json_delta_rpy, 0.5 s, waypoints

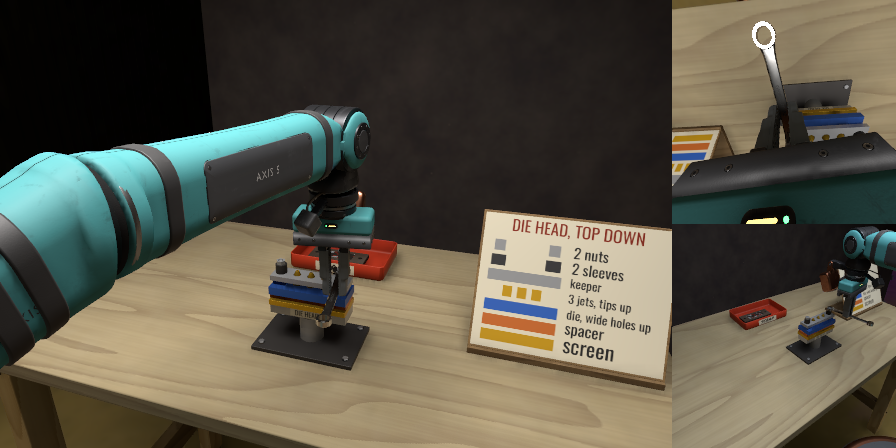R 378 -227 159, -1 -1 -100, 30 96 -1, 13. Base. Camera -254 -149 519, 92 -12 -38, -13 -99 0

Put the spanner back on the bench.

{"arm": {"position": {"x": -2.7, "y": 15.5, "z": 33.3}, "rotation": {"roll": 0.1, "pitch": -0.1, "yaw": 4.4}, "grip": 0.00}, "base": {"forward": -0.1, "left": -0.1, "turn_left": 0.0}}
